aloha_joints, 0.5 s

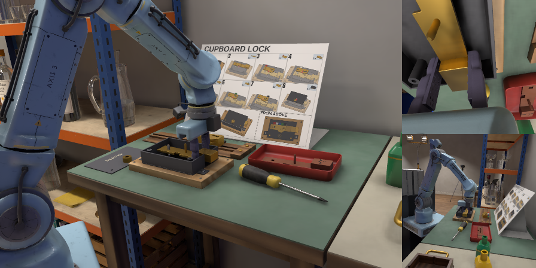R joints -4 18 8 114 -19 56 61, 480 78 47, 0 0 -100, 88 48 -1, 32. Torso joints 385. Base. Camera 124 -684 375, 40 86 -32, 90 -44 -7
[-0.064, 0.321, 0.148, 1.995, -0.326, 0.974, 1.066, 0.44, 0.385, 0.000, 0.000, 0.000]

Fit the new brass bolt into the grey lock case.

[-0.067, 0.337, 0.144, 2.009, -0.319, 0.938, 1.081, 0.01, 0.385, 0.000, 0.000, 0.000]
